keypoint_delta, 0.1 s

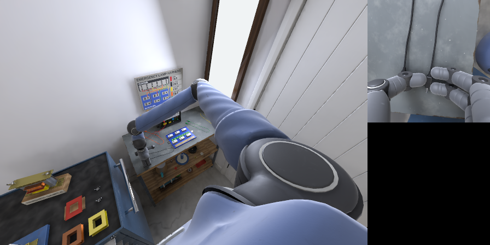R -289 839 508, -7 99 11, 45 13 -88, 6, tips 0 -16 159, 15 13 158, -15 14 159. Base. Head -41 41. Camera 1641, 0 66 75, 100 0 0

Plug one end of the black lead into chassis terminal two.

R500503501503501496499500504t500501498i500502501m500501501 B500500500
